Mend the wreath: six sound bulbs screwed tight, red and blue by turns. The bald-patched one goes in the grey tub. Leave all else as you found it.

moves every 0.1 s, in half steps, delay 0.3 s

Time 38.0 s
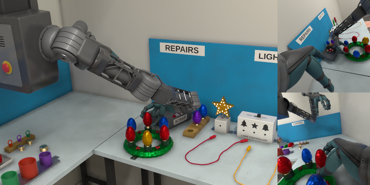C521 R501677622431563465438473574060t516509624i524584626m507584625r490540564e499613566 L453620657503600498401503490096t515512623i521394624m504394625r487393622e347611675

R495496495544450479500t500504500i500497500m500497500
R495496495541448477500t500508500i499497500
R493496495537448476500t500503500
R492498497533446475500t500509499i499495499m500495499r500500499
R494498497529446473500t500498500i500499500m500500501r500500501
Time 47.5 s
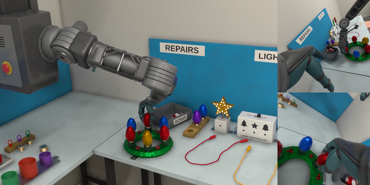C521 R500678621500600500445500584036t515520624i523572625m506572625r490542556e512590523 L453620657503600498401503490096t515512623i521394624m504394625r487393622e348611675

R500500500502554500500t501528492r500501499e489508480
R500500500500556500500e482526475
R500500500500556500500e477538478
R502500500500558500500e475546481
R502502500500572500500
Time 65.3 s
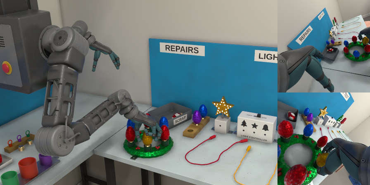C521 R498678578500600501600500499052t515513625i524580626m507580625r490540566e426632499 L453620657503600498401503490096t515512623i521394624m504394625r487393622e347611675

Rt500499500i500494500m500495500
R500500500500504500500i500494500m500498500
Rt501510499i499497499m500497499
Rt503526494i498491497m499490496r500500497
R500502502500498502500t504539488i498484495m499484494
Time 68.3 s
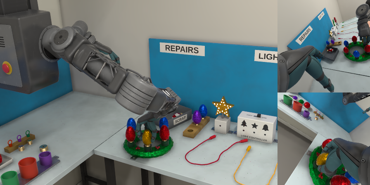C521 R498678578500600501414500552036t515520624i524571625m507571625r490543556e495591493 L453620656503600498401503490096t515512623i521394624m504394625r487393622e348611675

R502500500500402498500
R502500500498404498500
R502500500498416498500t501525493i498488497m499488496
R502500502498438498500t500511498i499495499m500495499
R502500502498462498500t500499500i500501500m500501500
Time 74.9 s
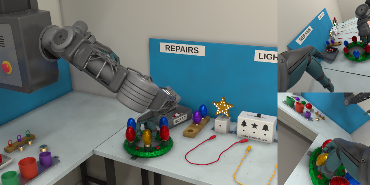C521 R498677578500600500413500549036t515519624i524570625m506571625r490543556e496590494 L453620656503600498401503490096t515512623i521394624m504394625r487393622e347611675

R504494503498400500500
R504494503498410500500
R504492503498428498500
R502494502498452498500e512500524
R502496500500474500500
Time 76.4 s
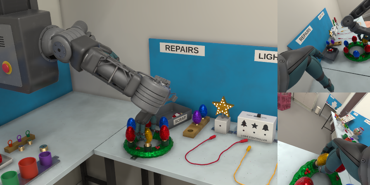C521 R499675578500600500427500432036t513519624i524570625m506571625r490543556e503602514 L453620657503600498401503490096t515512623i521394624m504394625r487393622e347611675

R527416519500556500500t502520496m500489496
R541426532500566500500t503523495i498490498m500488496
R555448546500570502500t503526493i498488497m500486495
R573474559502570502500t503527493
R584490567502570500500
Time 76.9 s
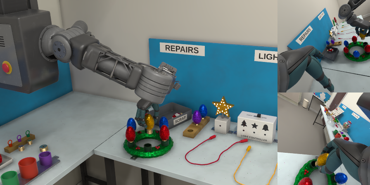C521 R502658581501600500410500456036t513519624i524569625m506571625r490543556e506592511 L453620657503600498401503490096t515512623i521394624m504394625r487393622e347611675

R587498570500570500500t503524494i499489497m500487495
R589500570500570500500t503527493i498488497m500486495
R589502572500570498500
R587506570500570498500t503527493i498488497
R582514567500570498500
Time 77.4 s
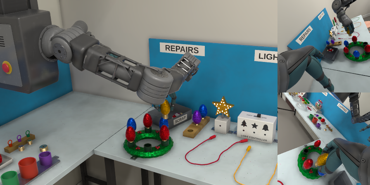C521 R521651596499600500402499519036t513519624i524569625m506571625r490543556e507596517 L453620657503600498401503490096t515512623i521394624m504394625r487393622e347611675

R569534557500570498500
R551560543500570498500
R536582529500568498500
R525590519501560496500
R516578513501546496500
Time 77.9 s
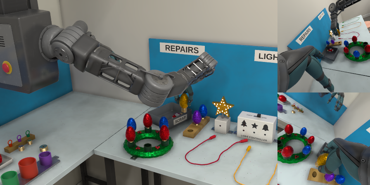C521 R543654614499600500434499575036t514519624i524569625m507571625r490543556e507603529 L453620657503600498401503490096t515512623i521394624m504394625r487393622e347611675

R509554508500528498500
R504532503500514498500
Rt503521495i499491498m499489496
R498504500t503519496i499492498m499490497
hold
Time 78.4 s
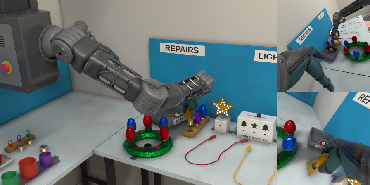C521 R550673619499600500475500597036t514519624i524569625m507571625r490543556e503611529 L453620657503600498401503490096t515512623i521394624m504394625r487393622e347611675

hold
R500504500496500499500
R500508500494500501500
R500514502489500502500
R499520504486500502500
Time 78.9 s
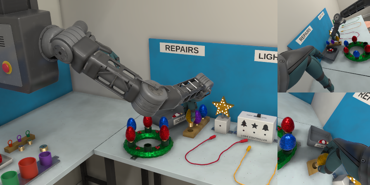C521 R550675619500600500478500597036t515519624i524570625m506571625r490543556e502611529 L453620657503600498401503490096t515512623i521394624m504394625r487393622e347611675

R499522504484500501500
R500522502486500500500
R500520500490500498500
R498520500
R498520500
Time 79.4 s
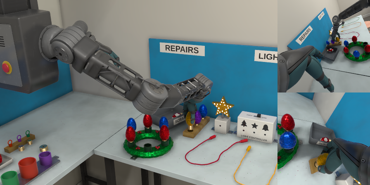C521 R549679619499599490478510597036t515519624i524570625m506571625r490543556e503612534 L453620657503600498401503490096t515512623i521394624m504394625r487393622e347611675

R496524497t501522495i499491498m500489496
R494528497t502524494i499490498m500488496
R496524497500500502500t501526493i498489498m500486495
R502510500t500516497i499494499m500490497
R502504500t500515497
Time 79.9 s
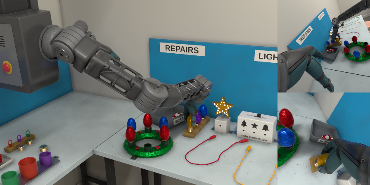C521 R550683620499599485478514596034t515520624i524568625m506571625r490543556e503613537 L453620657503600498401503490096t515512623i521394624m504394625r487393622e347611675

hold
hold
hold
Rt500512498i499496499m500493498
R500498500t500504499i500499499m500498499
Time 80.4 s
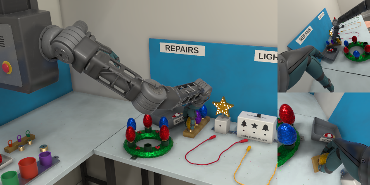C521 R549686619498599485478514596032t515522624i524567625m506570624r490543556e502614538 L453620657503600498401503490096t515512623i521394624m504394625r487393622e347611675

R500496500t500499500i500501500m500501500
R500494500t500497500i500503500m500503500
R500484500t500495500i500505500m500505500
R500470500t500487500i500516500m500513500r500498504e511484486
R503446505500506498500t500491500i500514500m500510500r500497506
R508430512500514498500t500497500i500506500m500504500r500497507
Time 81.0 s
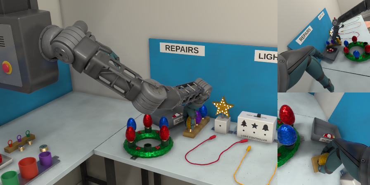C521 R549685619499599485478514596037t515519624i524569625m506573625r490543556e502614538 L453620657503600498401503490096t515512623i521394624m504394625r487393622e347611675

R516438523503530496500t500499500i500503500m500502500r500499506
R524456537505546493500
R530476548508558491500
R535490555508564491500r500500501
R537498557507568493500
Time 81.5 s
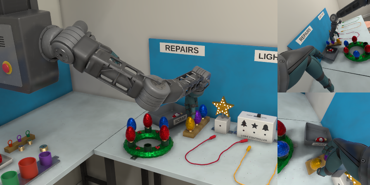C521 R552671623499599487494513599058t515510624i524583625m506583625r490540564e505609534 L453620657503600498401503490096t515512623i521394624m504394625r487393622e347611675

R536500559507568493500
R537502557509568493500
R537502557509568493500
R535506557507568495500
R533510555507566497500
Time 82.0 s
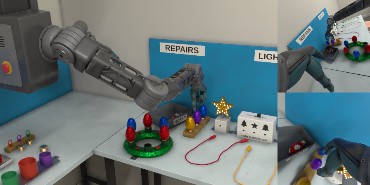C521 R560669636499600492546507589060t515509624i524584625m506584625r490540566e504611541 L453620657503600498401503490096t515512623i521394624m504394625r487393622e347611675

R527522543507554497500
R519532530505540497500
R509532516500522498500
R503524507500510500500
R502514500
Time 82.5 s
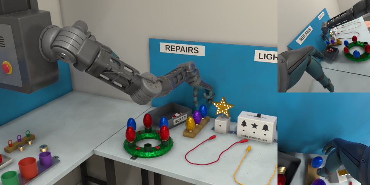C521 R570672651501600500589500546060t515509624i524584625m506584625r490540566e499615561 L453620657503600498401503490096t515512623i521394624m504394625r487393622e347611675

hold
hold
hold
R500504500t500504500i500498500m500499500
R500510500t501510500i499495500m500496500r500500499
R498518500t500504500i500498500m500498500r500500501
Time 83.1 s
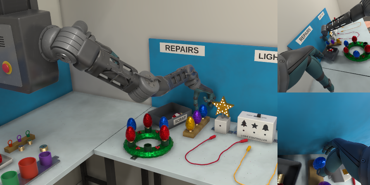C521 R571676652501600500592499539060t515509624i524584625m506584625r490540566e497615568 L453620657503600498401503490096t515512623i521394624m504394625r487393622e347611675

R498524498500500498500t500499500
R498528498r500500501
R498528498t500504500i500495500m500496500
R498522498t500505500
R500514500i500495500m500496500
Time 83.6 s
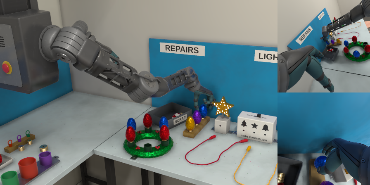C521 R571680652501600500592499539052t515515624i524581625m506582625r490540566e496615568 L453620657503600498401503490096t515512623i521394624m504394625r487393622e347611675

Rt500504500i500495500m500496500
Ri500495500m500496500
R500500500t500503500i500496500m500496500
Rt500499500i500501500m500496501
Ri500501500m500499501
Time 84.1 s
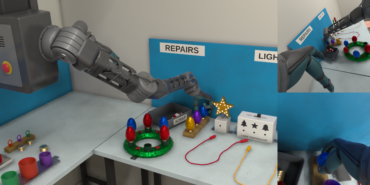C521 R570685652502600500592498539044t515518624i524576625m506577625r490540566e495616570 L453620657503600498401503490096t515512623i521394624m504394625r487393622e347611675

Rt500507499i500497500m500499500r500500499
Rt501515498i499493499m500496498r500500497
R500496500t501519496i499491498m500493497
R500488500t501516496r500500497
R500478500500498500500t501517496i499490498m500491497r500500497
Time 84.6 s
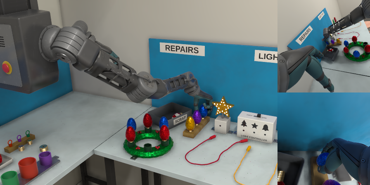C521 R570685652502600500592498539040t515518624i524574625m506574626r490540566e495616570 L453620657503600498401503490096t515512623i521394624m504394625r487393622e347611675

R498468498500496500500m500491498r500500497
R497454495500484500500r500500497
R495440493498472500500
R493426491498456502500r500501497
R488418488498442502500e537472441
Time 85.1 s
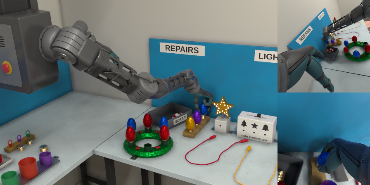C521 R570681652502600500592498540036t515521624i524572625m507573625r490540562e496616567 L453620657503600498401503490096t515512623i521394624m504394625r487393622e347611675

R487414483500436502500
R481420478500434502500r500501498
R469440468500434502500
R455462456498432502500
R445482442498432502500
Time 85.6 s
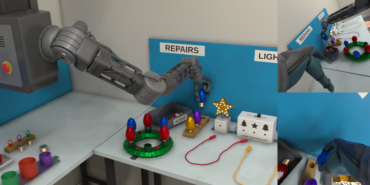C521 R568661649501600500567499574036t515521624i524572625m507573625r490541558e504611554 L453620657503600498401503490096t515512623i521394624m504394625r487393622e347611675

R438494434499432504500
R435502432499432504500
R435502432499432504500
R433502431499432504500
R433502431499432504500
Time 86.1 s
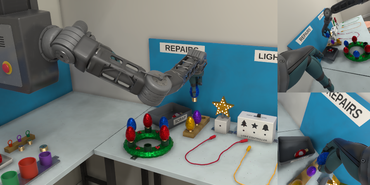C521 R556651636501600499512501599036t515521624i524572625m507573625r490542556e507606537 L453620657503600498401503490096t515512623i521394624m504394625r487393622e347611675

R435502432497432504500
R435500432497432504500
R435502430499432504500
R435502430499432504500
R435502430499432504500
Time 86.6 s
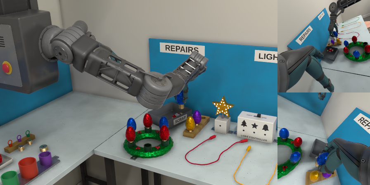C521 R538652618500600499451501587036t515521624i524572625m507573625r490542556e506603524 L453620657503600498401503490096t515512623i521394624m504394625r487393622e347611675

R435500432499432504500
R435502432499432504500
R435502430499432504500
R435506432499434504500
R438512434500434502500
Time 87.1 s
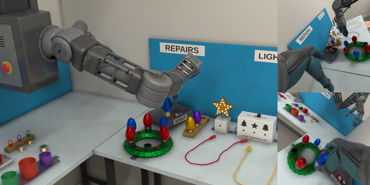C521 R520651600498600499409499542036t515521624i524572625m507573625r490542556e506597515 L453620657503600498401503490096t515512623i521394624m504394625r487393622e347611675

R449530444500432502500
R459546456499434504500t502517497r500501500
R469558470499442504500
R479562480500452502500
R490548488500468500500
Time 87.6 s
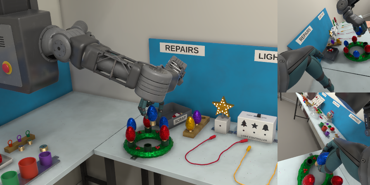C521 R505653584498600499401498487036t515521624i524572625m507573625r490542556e506591509 L453620657503600498401503490096t515512623i521394624m504394625r487393622e347611675

R495530495500484500500
R498512498500494500500
R500504500
hold
hold
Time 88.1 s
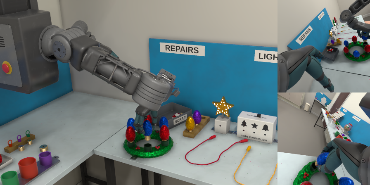C521 R499667578496600497416496446036t515521624i524572625m507573625r490543556e504599512 L453620657503600498401503490096t515512623i521394624m504394625r487393622e348611675

R498504500500500498500
R498508498
R498514498503500496500
R496520497503500494500
R496522497503500496500
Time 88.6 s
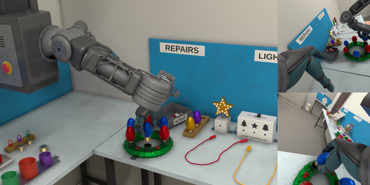C521 R499668578497600498416496445036t515521624i524572625m507573625r490543556e504600512 L453620657503600498401503490096t515512623i521394624m504394625r487393622e347611675

R498522500502500498500
R498520500
R500518500
R500516500
R500514500
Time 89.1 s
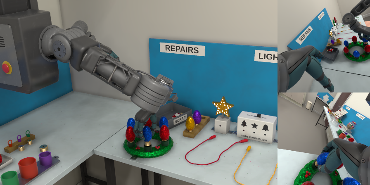C521 R498674578500600500416500445036t515521624i524572625m507573625r490543556e503600512 L453620657503600498401503490096t515512623i521394624m504394625r487393622e347611675

R500512500
R500508500
Ri499493499m499493498
hold
hold
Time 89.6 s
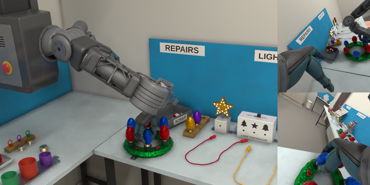C521 R498677578500600500416500445036t515520625i524571625m507572625r490543556e502603512 L453620657503600498401503490096t515512623i521394624m504394625r487393622e347611675

R498504500500510500500t503526493i499489498m500489497
R500504500500524500500t503529491i499488497m500488496
R500502500500546500500t503531491i498486497m500487496
R500502500500564498500t503530491m500486496
R500502498500578498500i498486497
R502500500502584500500e504434456
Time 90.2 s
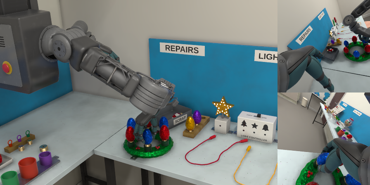C521 R498677578500600500410499456035t516521624i524571625m506572624r490543556e502602511 L453620657503600498401503490096t515512623i521394624m504394625r487393622e347611675

R502500500502580500500
R502500500500570500500
R500500502500560500500e486470463
R502500502500558498500e460510450
R502500500500570498500
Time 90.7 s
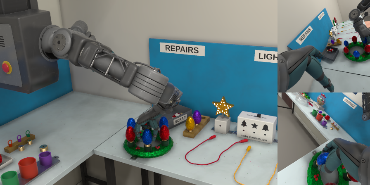C521 R499677578500600500403500523035t515521624i524571625m507572625r490543556e502589501 L453620657503600498401503490096t515512623i521394624m504394625r487393622e347611675

R502500500500590498500
R502500498500602498500
R502500498502604498500e392536434
R502500498500600498500e391542449
R502500500500596498500
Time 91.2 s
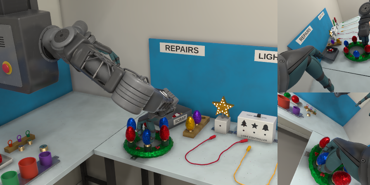C521 R499677578500600499440500580035t516521624i524571625m507572625r490543556e490590488 L453620657503600498401503490096t515512623i521394624m504394625r487393622e347611675

R502500500500594500500e375570484
R502500500500594500500
R500500500500594498500
R502500500498596498500t500529491m499485495
R502500500498596500500e363588586
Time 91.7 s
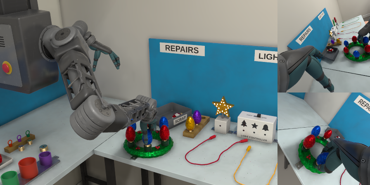C521 R498677578499600500525500597035t517521624i524572626m507572625r490543556e461602476 L453620657503600498401503490096t515512623i521394624m504394625r487393622e347611675

R500500500500598500500e418558573
R502500498500604500500e465546563
R502500500500610500500e501548563
R502500500498610500500e533550565
R502500498498604500500e556548565
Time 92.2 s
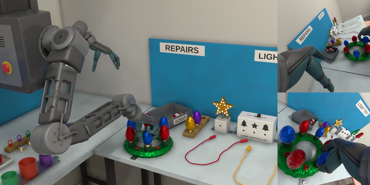C521 R498678578499600501591500542035t516521624i524571626m506572625r490543556e424626492 L453620657503600498401503490096t515512623i521394624m504394625r487393622e348611675

R502500498500592500500e561540559
R502500498500574500500t501518496i499491498m500491497e550530553
R502498498500550500500t500503500i500499500m500498500
R500498498500524502500t500499500i500502500m500502500
R500500500500498502500t501497500i500504500m500504500
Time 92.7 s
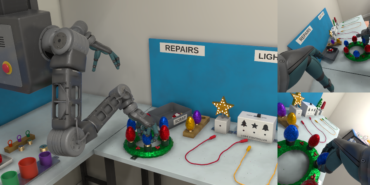C521 R498678578500600501588500452035t515521624i524571626m506572625r490543556e431638508 L453620657503600498401503490096t515512623i521394624m504394625r487393622e348611675

R500500500498474500500t501493500i500508500m500508500r500499502e516486466
R500500498498448500500t500492500i500509500m500509500r500499505
R500500498500426500500t500495500i499506500m500504500r500499505
R500500498500406500500t500499500r500499506e551422385
R500500498500394500500r500499505
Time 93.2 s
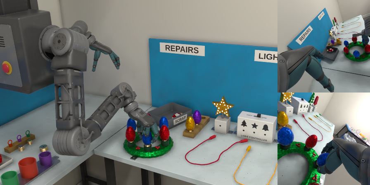C521 R498678579501600500586499450048t515515625i524577626m506579625r490542557e435639511 L453620657503600498401503490096t515512623i521394624m504394625r487393622e348611675

R500500498500390502500t500501500r500499504e590378390
R500498500500388502500
R500498502500388500500
R500500502502396502500e603374469
R500500502502416502500e577408491
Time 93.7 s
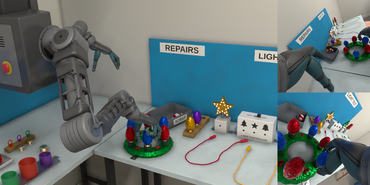C521 R498678577500600499593500536054t515512625i523581626m506581625r490541565e450618483 L453620657503600498401503490096t515512623i521394624m504394625r487393622e347611675

R502498502502434500500e545446500
R500500500500440500500e522476502
R502500498500440500500e515490505
R502500498500440500500e525490510
R500500500500438500500e538484517
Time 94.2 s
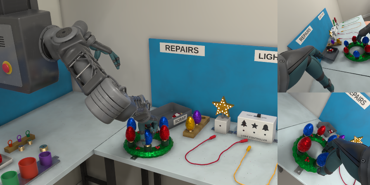C521 R499678578500600499544501590054t515512625i523581626m506581625r490540566e473590475 L453620657503600498401503490096t515512623i521394624m504394625r487393622e347611675

R500500502500436500500e545484522
R500500500500432500500e530508524
R502498500500426500500e514538525
R498498502500418502500e518548534
R497500504500404502500
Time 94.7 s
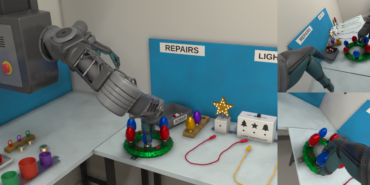C521 R499678577501600499483501599054t515512625i523581626m506581625r490540566e481586479 L453620657503600498401503490096t515512623i521394624m504394625r487393622e348611675

R500500502500398500500
R504500501500404500500
R500500498498414500500e558496565
R500500498498414500500e521542552
R500500500500408500500e505566554
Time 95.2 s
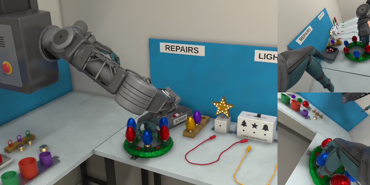C521 R499677578500600500416500554054t515512625i523581626m506581625r490540566e492592490 L453620657503600498401503490096t515512623i521394624m504394625r487393622e347611675

R497500504500406500500t500505500i500495500m500495500
R500500502498414498500
R502500502498430498500i500495500m500495500
R500500502500452500500t500504500i500495500m500495500
R498500500500472500500t500504500i500494500m500495500
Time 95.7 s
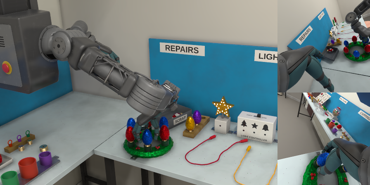C521 R499677578500600500403500474049t515514625i523579626m506578625r490540566e500600506 L453620657503600498401503490096t515512623i521394624m504394625r487393622e348611675

Rt500504500i500494500m500499500
R502500500t500503499i500498499m500499499
Rt501514497i500494498m500494498r500500499
R502500500500500500500t502524494i499489497m500488496r500500497
R500500500500504500500t502524494i499487498
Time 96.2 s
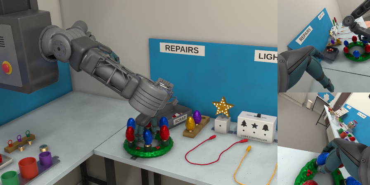C521 R499677578500600500416500445040t515519625i524573626m506574625r490540566e501604512 L453620657503600498401503490096t515512623i521394624m504394625r487393622e347611675

R500498500500512500500t502524493i498486497m499487496r500500497
R500498498500528500500t503525493r500500497
R502500500500550500500
R500500500500570500500t503526493m500487496r500500497
R500498498502584500500t503527492i499485496m500486496e487466447
R500500498502590500500t503528492r500501497e490450443
